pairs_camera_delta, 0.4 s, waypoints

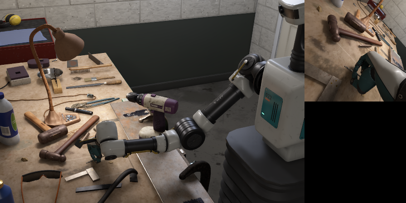R -231 239 1410, -1 87 49, -52 -43 74, 0, tips 18 37 106, 20 52 108, 6 44 64, -10 41 57, -22 41 52. Camera 1800, 1 -88 -48

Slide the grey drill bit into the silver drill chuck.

position x=+0 y=-21 z=-11 rotation rx=+0.1 ry=-0.5 rz=-0.1 thumb thumb_x=+0 thumb_y=+4 thumb_z=-2 index index_x=+1 index_y=-4 index_z=-2 middle middle_x=+0 middle_y=+1 middle_z=-1 ring ring_x=-1 ring_y=+1 ring_z=-1 little little_x=+0 little_y=+1 little_z=-1
